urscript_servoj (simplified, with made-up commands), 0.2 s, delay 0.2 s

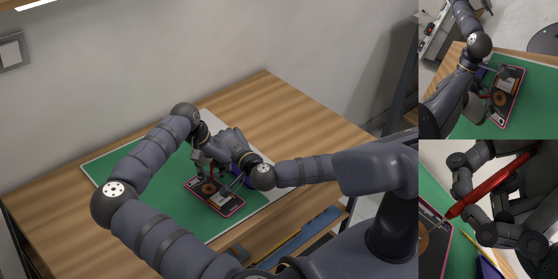R joints 68 18 -91 89 -21 -63 82, 688 13 835, 77 -5 -64, 62 31 72, 0, tips 35 65 102, 21 42 64, 5 40 64, -10 38 59, -22 38 55. L joints 91 31 -93 80 111 -70 -58, 563 86 845, 10 16 -98, 20 96 18, 0, tips 18 -36 107, 18 -57 108, 6 -45 63, -11 -43 56, -22 -42 51. Torso joints 563. Base. Camera -283 470 1796, 69 -31 -66, -39 -92 2
right: servoj([1.1788, 0.3180, -1.5922, 1.5464, -0.3648, -1.1072, 1.4326])
right: rq_move(255)
right: set_thumb([0.035, 0.065, 0.102])
right: set_index([0.021, 0.042, 0.064])
right: set_middle([0.005, 0.040, 0.064])
right: set_ring([-0.010, 0.038, 0.059])
right: set_little([-0.022, 0.038, 0.055])
left: servoj([1.5881, 0.5333, -1.6175, 1.4039, 1.9426, -1.2152, -1.0079])
left: rq_move(255)
left: set_thumb([0.018, -0.036, 0.107])
left: set_index([0.018, -0.057, 0.108])
left: set_middle([0.006, -0.045, 0.063])
left: set_ring([-0.011, -0.043, 0.056])
left: set_little([-0.022, -0.042, 0.051])
set_torso([0.563])
set_base([0.000, 0.000, 0.0000])

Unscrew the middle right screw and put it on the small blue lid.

right: set_thumb([0.034, 0.065, 0.102])
right: set_index([0.021, 0.042, 0.065])
right: set_little([-0.022, 0.037, 0.055])
left: servoj([1.5879, 0.5337, -1.6202, 1.4068, 1.9373, -1.2083, -0.9904])
left: set_thumb([0.018, -0.043, 0.103])
left: set_index([0.019, -0.051, 0.105])
left: set_ring([-0.011, -0.043, 0.055])
left: set_little([-0.021, -0.042, 0.051])
